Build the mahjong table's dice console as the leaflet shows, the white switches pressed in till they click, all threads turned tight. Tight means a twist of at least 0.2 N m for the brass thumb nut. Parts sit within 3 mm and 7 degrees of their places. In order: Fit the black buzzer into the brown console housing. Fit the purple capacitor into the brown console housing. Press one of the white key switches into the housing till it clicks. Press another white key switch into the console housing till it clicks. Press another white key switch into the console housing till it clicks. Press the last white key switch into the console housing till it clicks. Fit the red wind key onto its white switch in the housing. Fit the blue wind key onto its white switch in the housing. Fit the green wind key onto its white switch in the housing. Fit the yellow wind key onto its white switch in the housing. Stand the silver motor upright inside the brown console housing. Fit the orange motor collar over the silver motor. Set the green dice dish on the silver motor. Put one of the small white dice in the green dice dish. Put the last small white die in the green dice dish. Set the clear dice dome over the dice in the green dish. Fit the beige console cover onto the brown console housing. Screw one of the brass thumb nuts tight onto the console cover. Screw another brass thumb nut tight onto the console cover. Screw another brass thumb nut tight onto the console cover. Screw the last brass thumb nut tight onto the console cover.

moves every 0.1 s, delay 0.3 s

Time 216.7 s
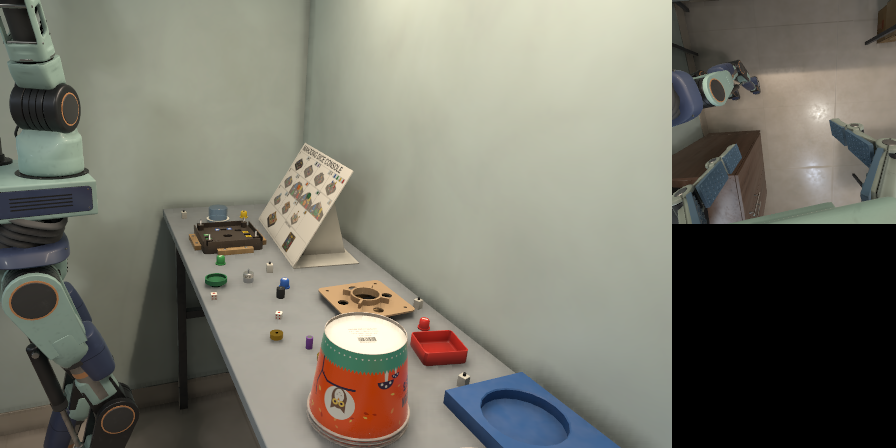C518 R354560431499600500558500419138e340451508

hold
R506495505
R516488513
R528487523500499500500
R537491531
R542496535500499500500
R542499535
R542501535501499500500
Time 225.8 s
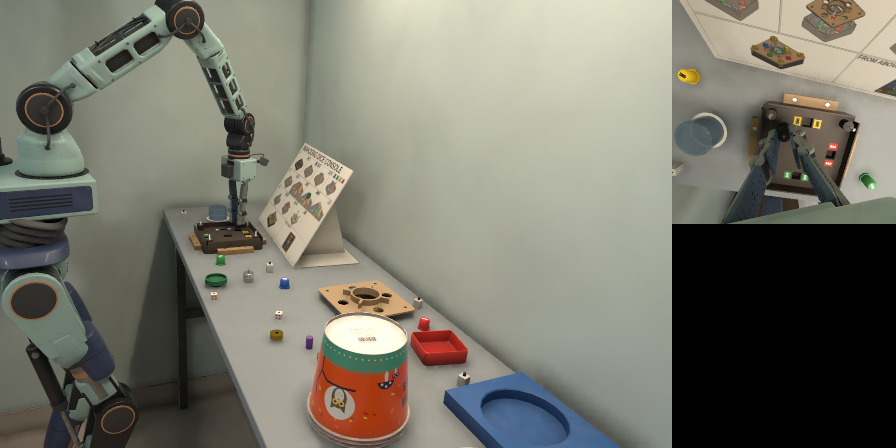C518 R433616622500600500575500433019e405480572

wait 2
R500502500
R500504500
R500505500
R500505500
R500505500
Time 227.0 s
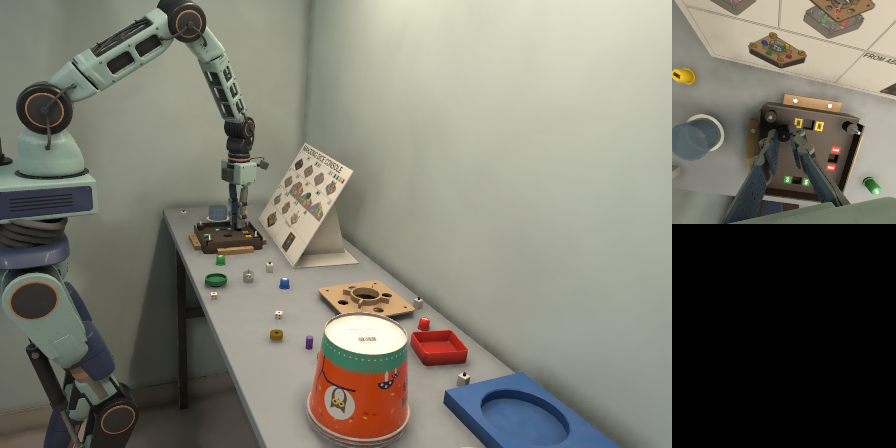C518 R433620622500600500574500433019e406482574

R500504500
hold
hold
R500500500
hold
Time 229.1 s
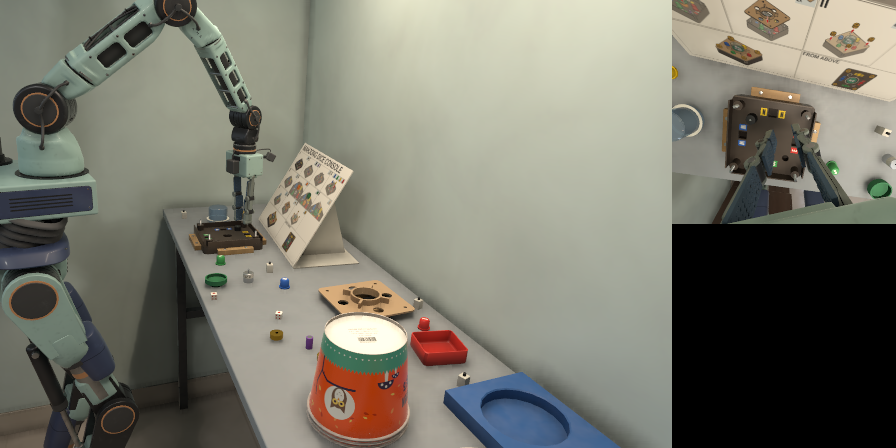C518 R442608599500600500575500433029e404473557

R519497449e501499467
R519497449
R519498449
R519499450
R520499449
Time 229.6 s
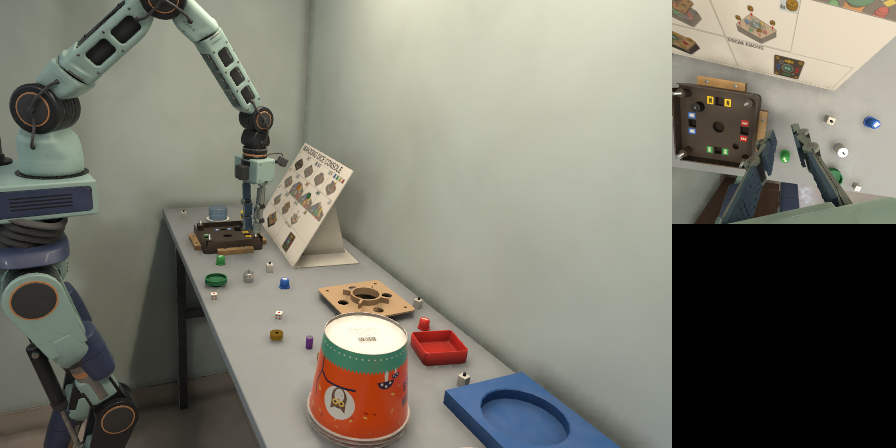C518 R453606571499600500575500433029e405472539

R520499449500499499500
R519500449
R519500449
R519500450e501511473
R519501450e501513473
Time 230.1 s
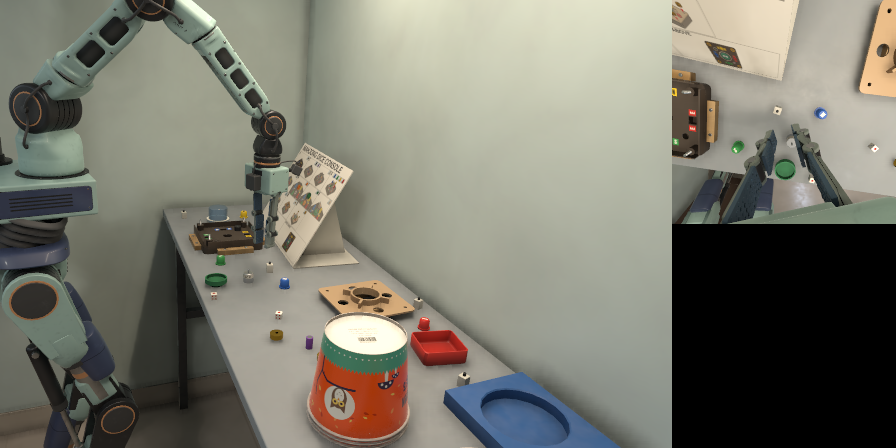C518 R462606546500600500575500434029e405474524

R519502449e502514475
R519502450e503515477
R519502449e503517478
R519503450e503520479
R519504449e504522480
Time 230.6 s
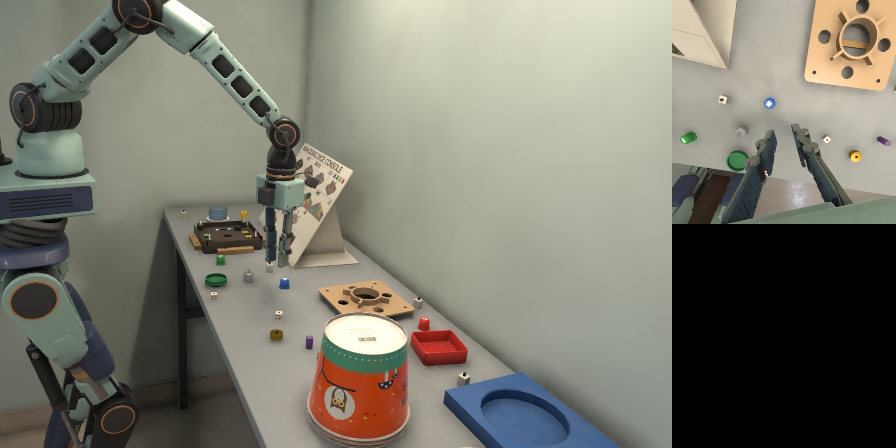C518 R474606516499600500575501434029e406482509

R519504450e505524481
R519505449e506527482
R520507449e507531483
R519509451e509534486
R518512453e510539489
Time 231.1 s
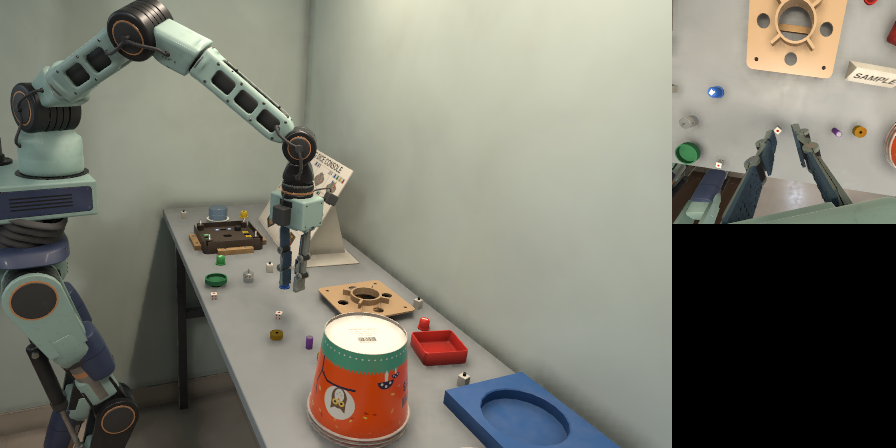C518 R484608491499600500575501434029e409495498

R514516460e509539492
R509520477498500499500e507529496
R504518491
R502509499
hold
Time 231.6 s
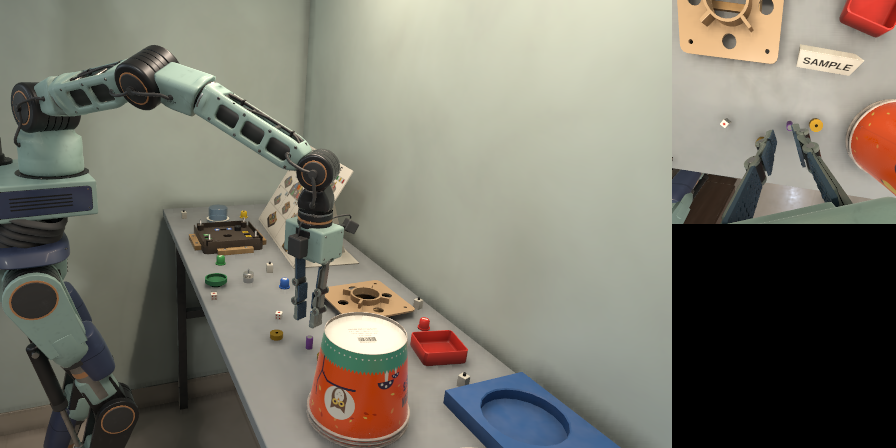C518 R492617470499600500575501434029e414515493

hold
R500500500500500500500
hold
hold
R501504501500505500500
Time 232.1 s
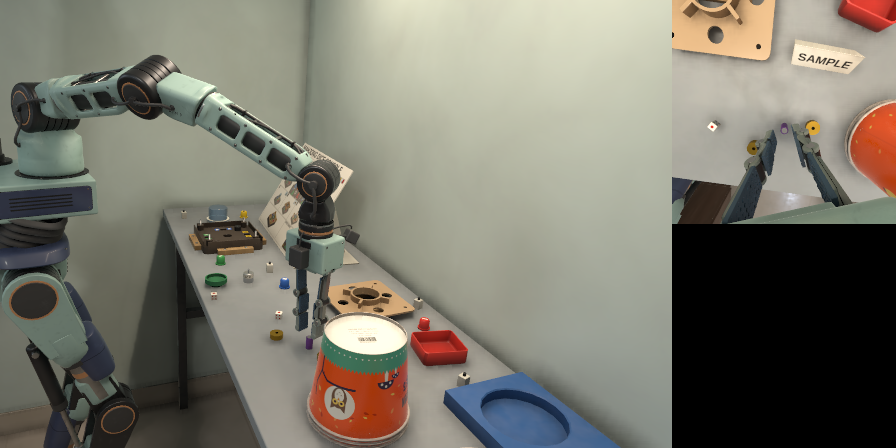C518 R492618470499600499575500434029e414516493

R502509501500508500500
R502512500500506500500
R501511500
R499507501
R500502500
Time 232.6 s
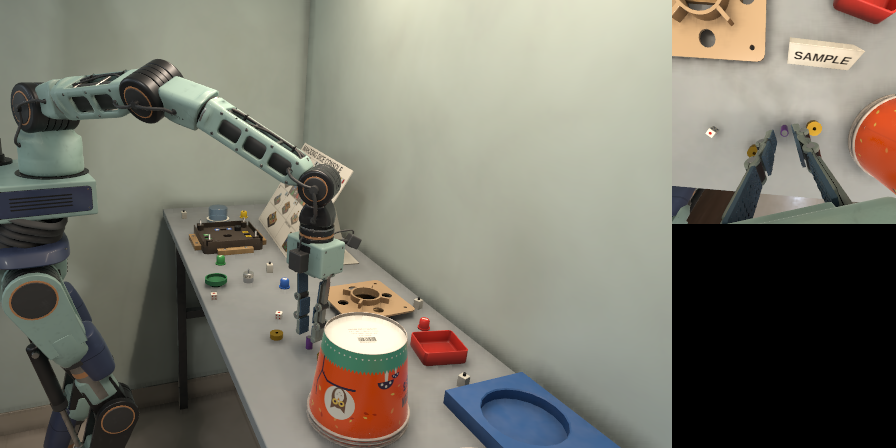C518 R493621470499600499570500428029e415519494

hold
R500500500500500500481
hold
hold
hold
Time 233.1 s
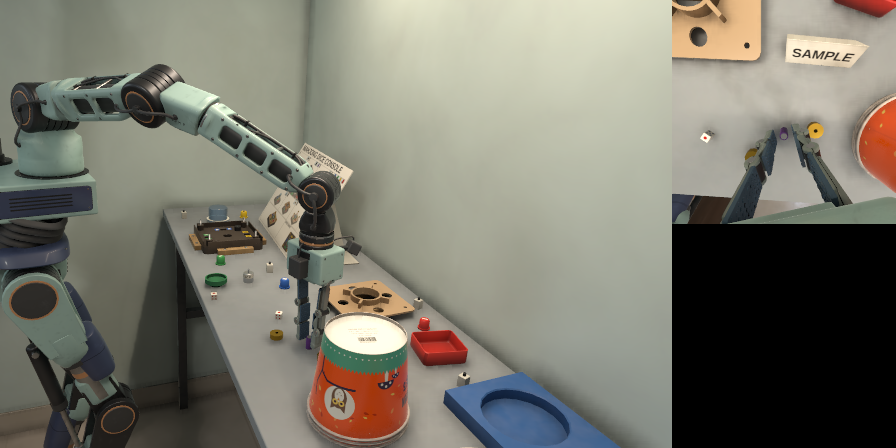C518 R493623470499600499570500428023e416520494

R499498501
R497488506
R493477514500500500496
R486476528
R478482540500499500500
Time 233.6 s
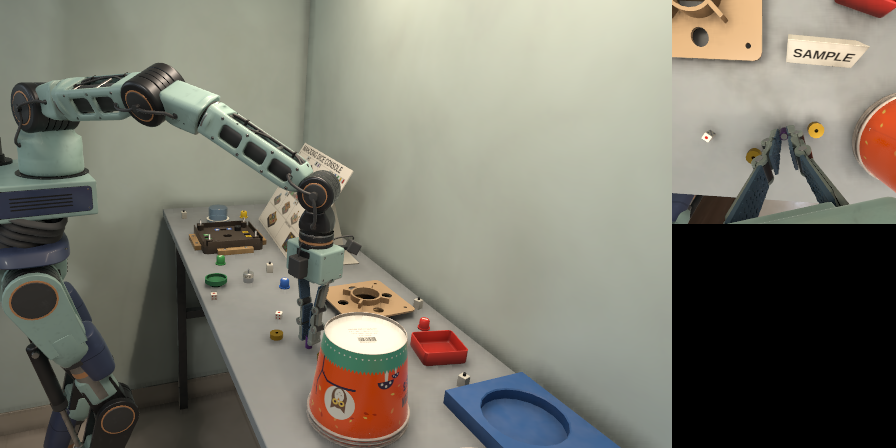C518 R492621471499600499570500428013e415517493

R474487546
R474489548
R474491548
R474493549501499501500
R474494548e491475515
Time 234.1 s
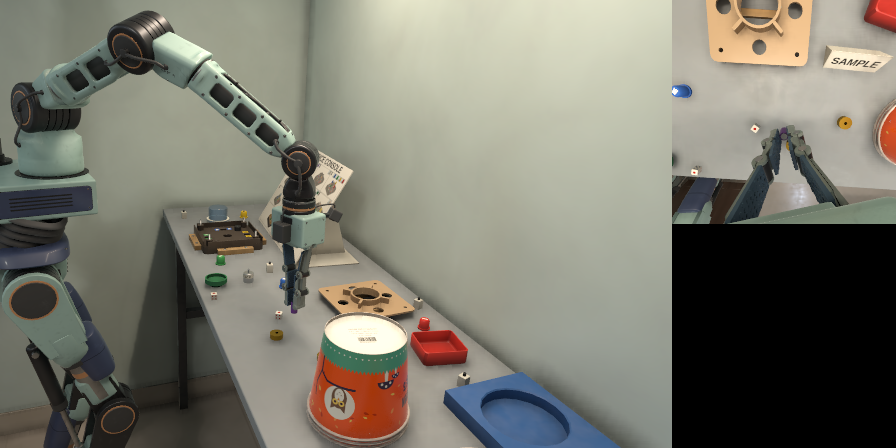C518 R481612491501600498570498429013e408493499

R474495548501499501500e492478516
R473495548
R474496547
R474497548501499501500
R474497548
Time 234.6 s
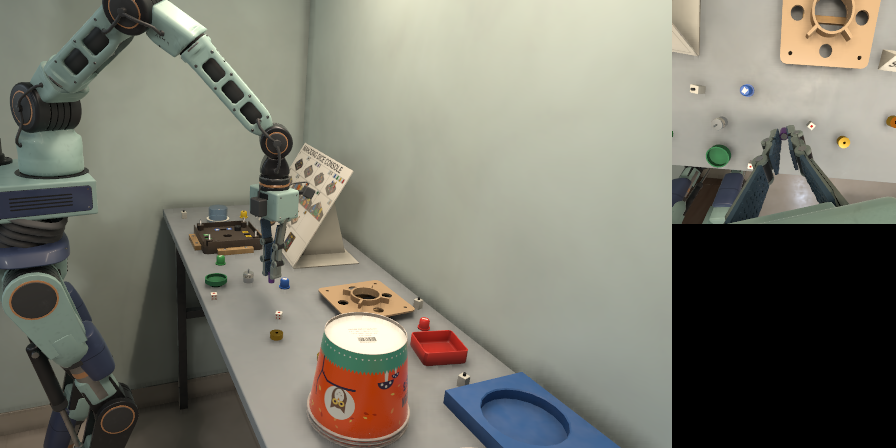C518 R466608517501600499571499430013e403478509

R474497547
R474498548
R474499548
R474499548500499501500e496491525
R474499548e496493524
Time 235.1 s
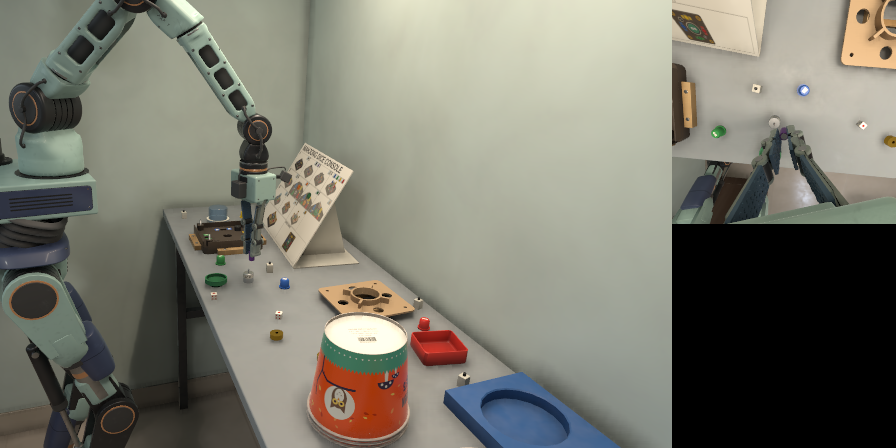C518 R452607542500600499572499430013e400469524

R474500548501499500500
R475501547
R474503547
R474504547500499501500
R474505548
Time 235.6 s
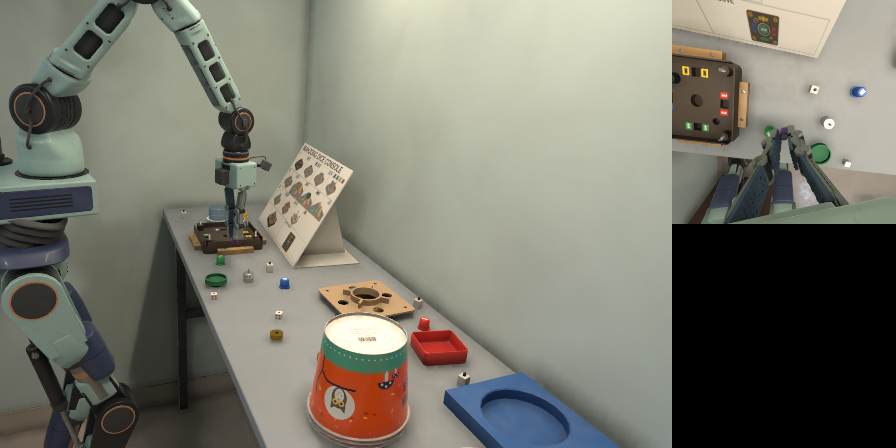C518 R437607568501600499573499431013e397465539

R476509545
R478513540
R486518526
R494519511
R499512503
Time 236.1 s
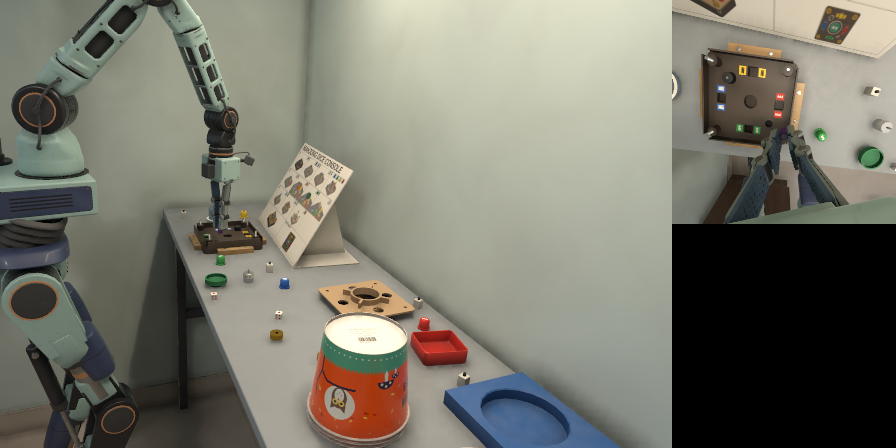C518 R424611593500600499573499432013e397466557

R500504500
hold
hold
hold
R500501500
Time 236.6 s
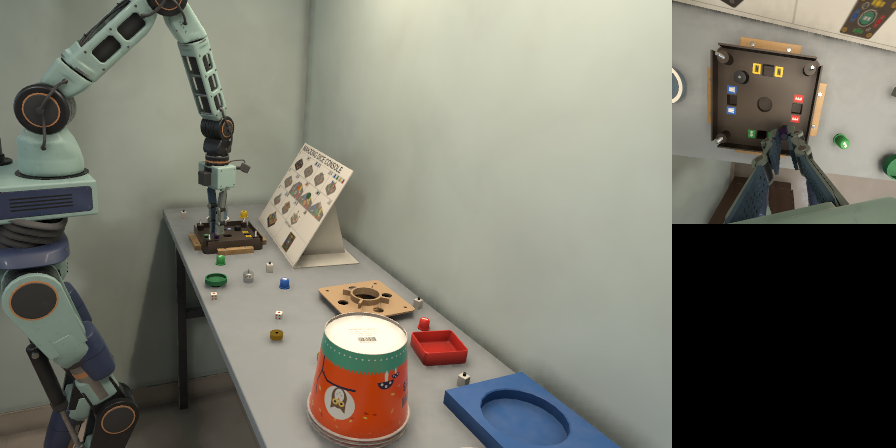C518 R422617596500600500573500432013e399470562

R500502500
R500504500
R500505500
R500505500
R500504500
R500504500
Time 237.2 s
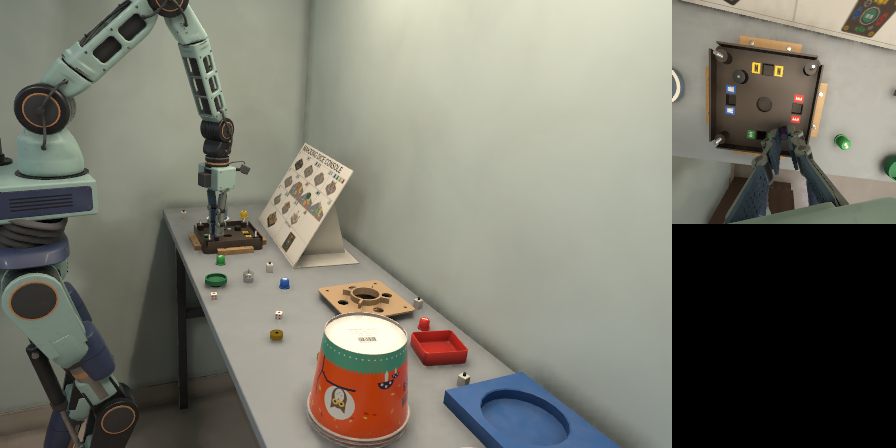C518 R422618596500600500573500432013e400471562

R500505500
R500505500
R500505500
hold
R500501500
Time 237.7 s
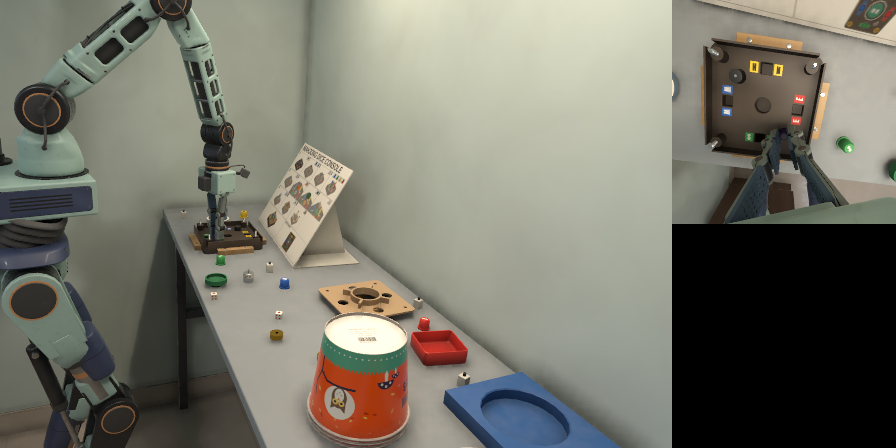C518 R422621596500600500573500432013e401472564

hold
hold
R500500500500499500510
R500500500500499500507
R500500500500500500500
hold
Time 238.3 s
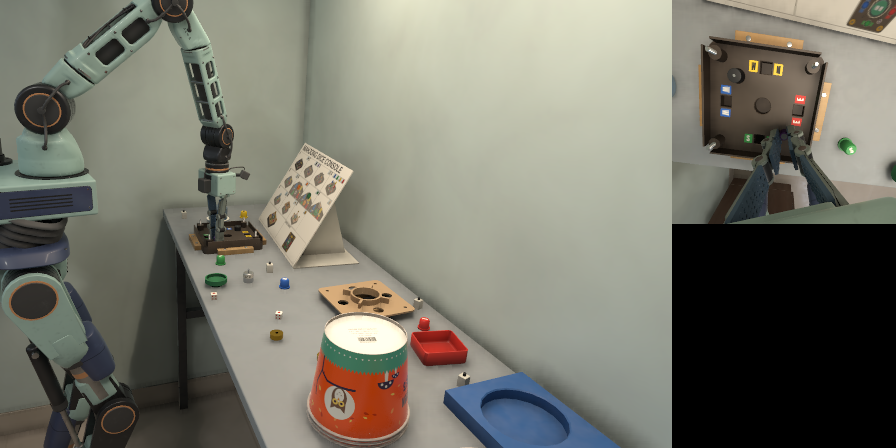C518 R422621596500600500574500432020e401473564

R501492499
R501476499e490485484
R508467493500504500500e488481475
R520468482500510500500
R532477472500513500510
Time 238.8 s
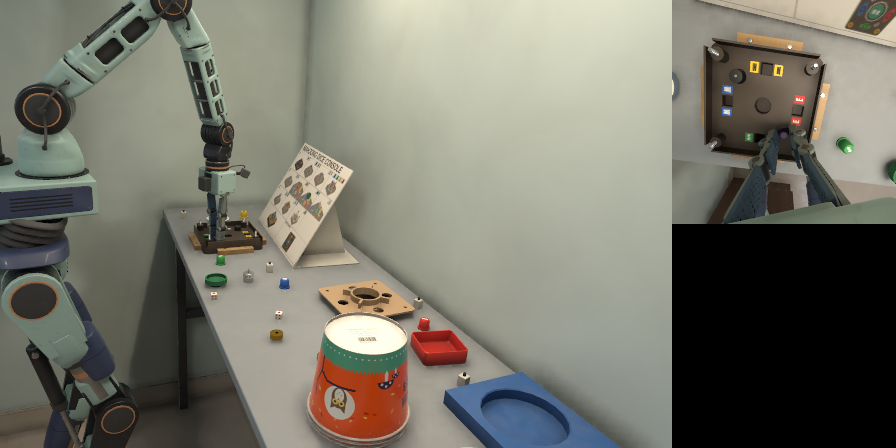C518 R423615595500600500573499432020e399470561

R538485466500515500500
R540492464500515500500
R541497463500515500500
R541502462500514500500
R541505462500514500500
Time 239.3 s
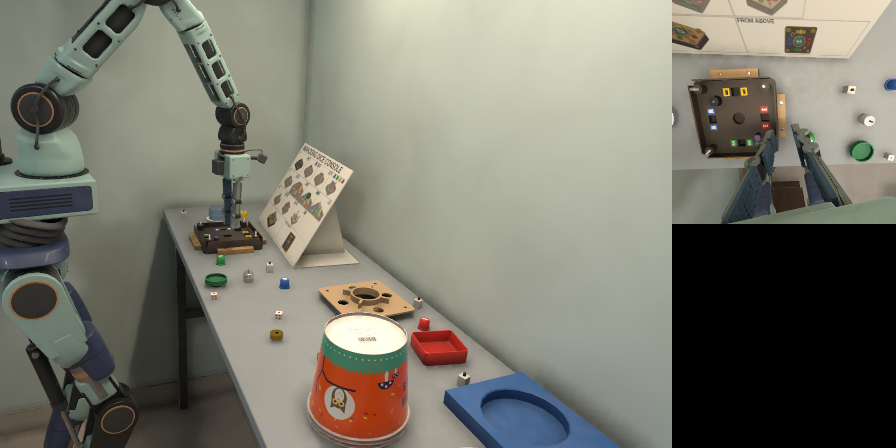C518 R439605581500600500556499417030e398466547

R538511465500514500500
R536518467499514499500
R526523476499510499500e519522491
R513524489500505499500
R504518497
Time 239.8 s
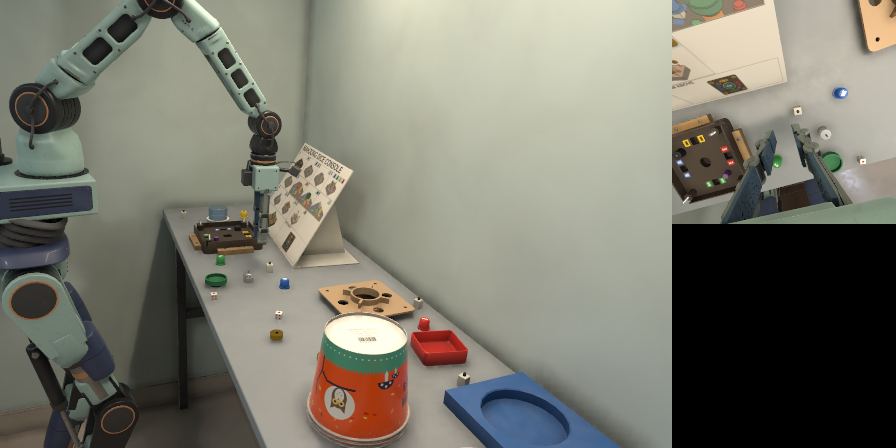C518 R462611560500600500530500405030e407475539

R500509500
hold
hold
hold
hold
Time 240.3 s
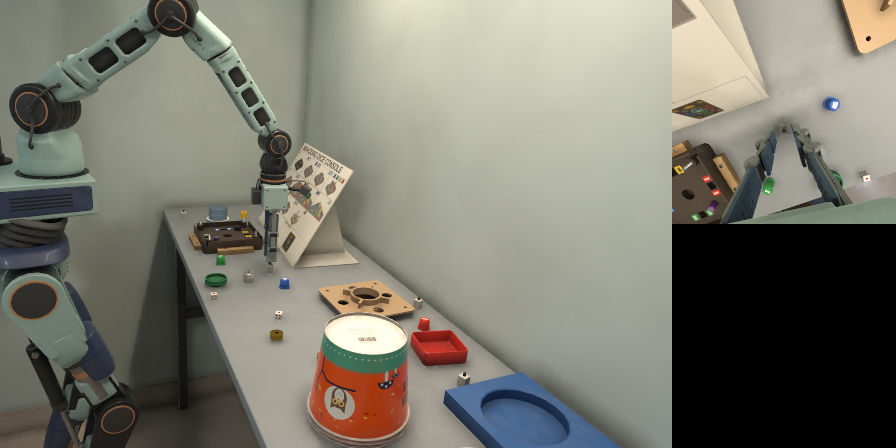C518 R464617559500600500528500404030e412480537

R500506500499502500500
R500513500499504500500
R500514501500504500500
R500511501500503500500
R500506500500502500500
hold
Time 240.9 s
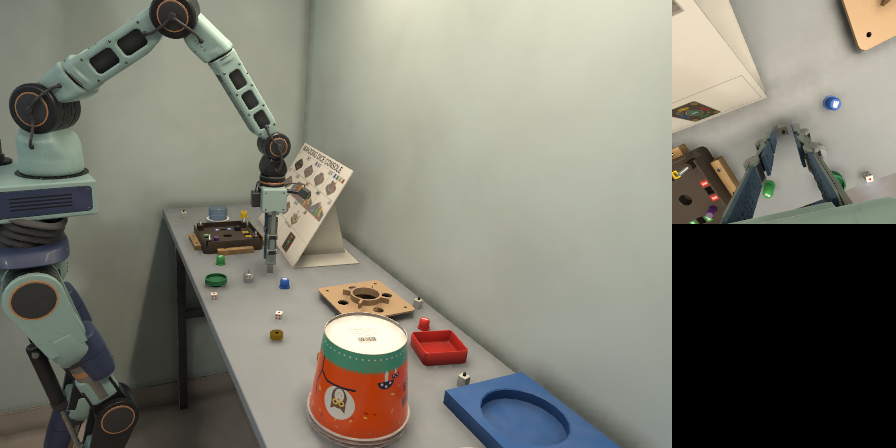C518 R464621559500600499524499403030e414483539

hold
R500500500500500500479
hold
hold
hold
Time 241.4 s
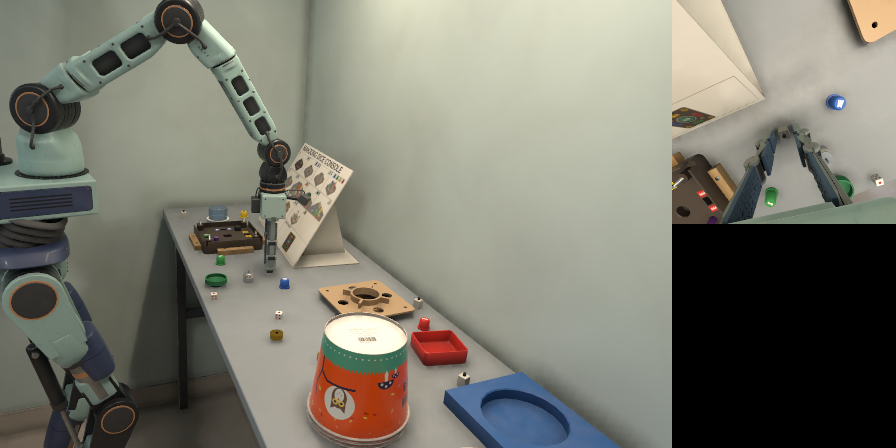C518 R464623559500600499522499402030e414484539

hold
hold
R500497500
R499485502
R498473506500499500500
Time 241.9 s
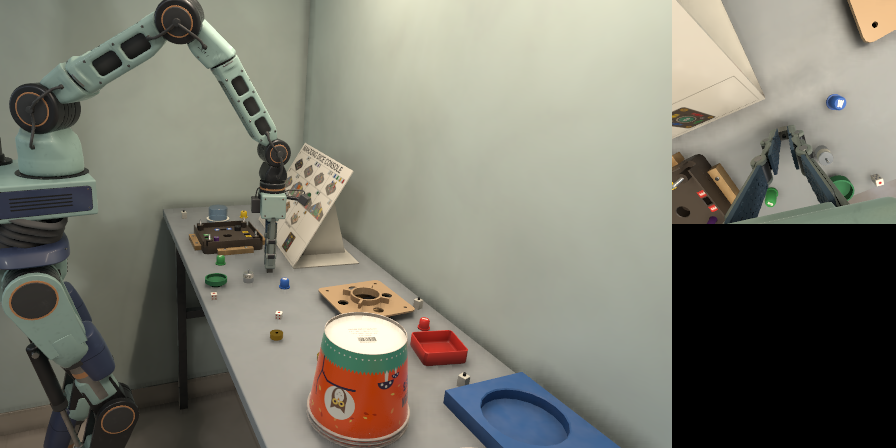C518 R464623559500600499522499402015e415484540

R493468518500497500500
R488469530500496500500
R485476540500496501500
R483484543500496501500
R483490545500495500500
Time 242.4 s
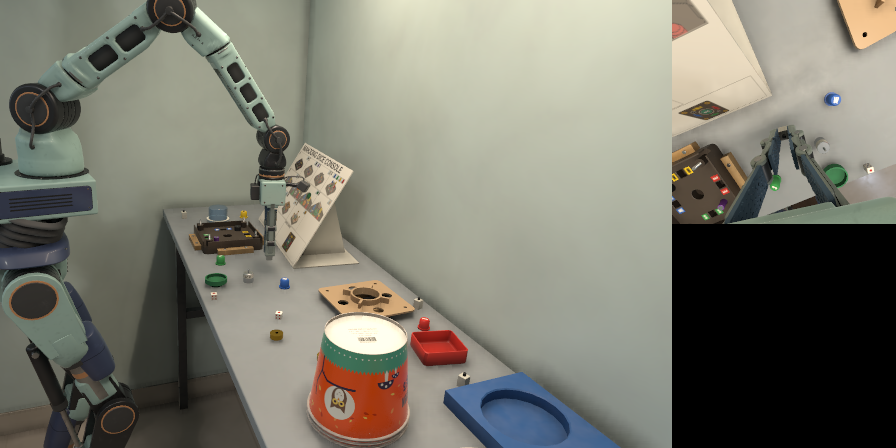C518 R462612564501600499525499403015e408475542

R481493547500495500500
R481497547500495501500e497500521
R482501546501496501500e499503520
R482505546501496500500e499505523
R482509546501495500500e500508526
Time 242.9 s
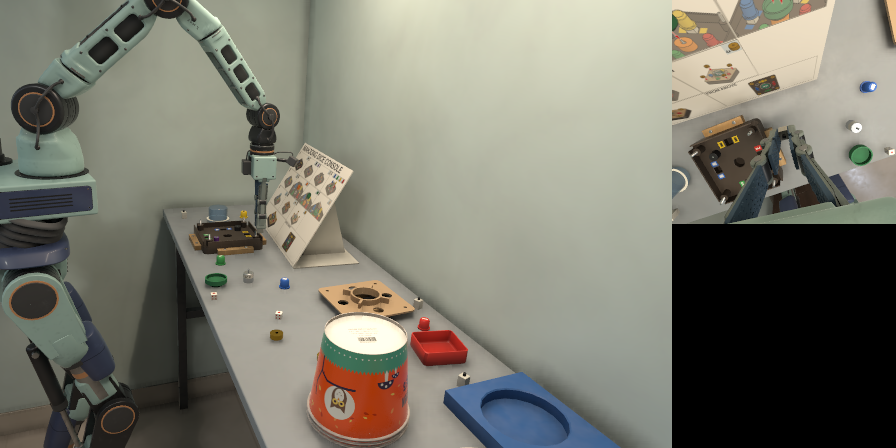C518 R452605588501600499533499405015e403471554

R484515542500495500500e503512527
R487521534500496500500e505515524
R492523519e506514516
R497519506e506511509
R500511500e504506503
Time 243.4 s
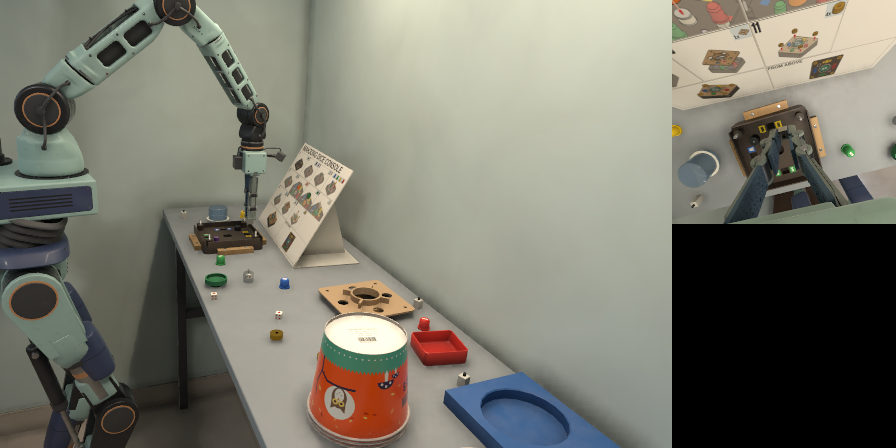C518 R442610612500600499541499409015e404477568

Re502502500
hold
R499500500
hold
R500500500
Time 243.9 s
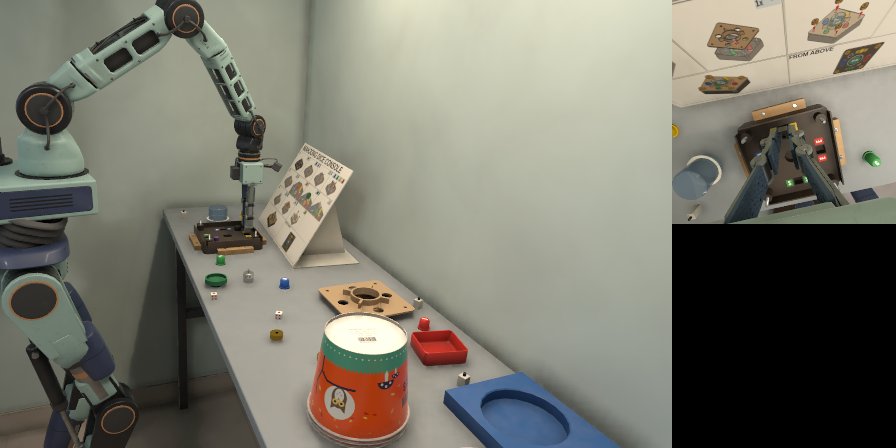C518 R441616615500600499541499409015e405480571

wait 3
R500501500
R500503500
R500505500
R500506500
R500506500
